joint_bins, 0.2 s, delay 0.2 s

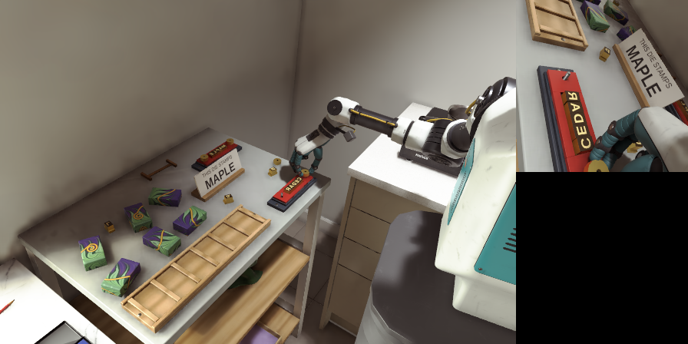R joints 10 49 77 76 -67 -51, 437 -486 905, -1 0 -100, 80 59 0, 19, tips 15 31 123, 23 64 125, 6 65 125, -10 40 64, -21 40 57. Torso joints 462. Base. Camera 144 561 1654, 33 -75 -58, -90 -43 4

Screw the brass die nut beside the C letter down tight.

116 119 145 69 135 213 10 128 127 129 128 128 128 128 128 128 128 128 127 127 128 127 128 128 128 128
